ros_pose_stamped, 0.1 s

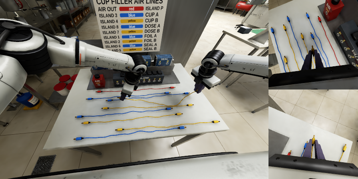R 481 -457 915, 9 -33 -94, -97 -26 0, 13. L 470 35 915, 9 33 -94, 97 -26 0, 13. Base. Head -5 50. Camera 147 -7 1368, 64 -6 -77, -9 -100 0
right_pose: {position: {x: 0.4807, y: -0.4568, z: 0.9150}, orientation: {x: 0.781, y: -0.600, z: 0.140, w: 0.104}}
right_gripper: {position: 0.0126}
left_pose: {position: {x: 0.4701, y: 0.0345, z: 0.9146}, orientation: {x: -0.780, y: -0.601, z: -0.138, w: 0.104}}
left_gripper: {position: 0.0126}
base: {forward: 0.0000, left: 0.0000, turn_left: 0.000}
head: {pan: -0.094, tilt: 0.872}

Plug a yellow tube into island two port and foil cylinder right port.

right_pose: {position: {x: 0.4870, y: -0.4426, z: 0.9283}, orientation: {x: 0.803, y: -0.571, z: 0.141, w: 0.100}}
right_gripper: {position: 0.0000}
left_pose: {position: {x: 0.4722, y: 0.0329, z: 0.9275}, orientation: {x: -0.802, y: -0.572, z: -0.142, w: 0.099}}
left_gripper: {position: 0.0000}
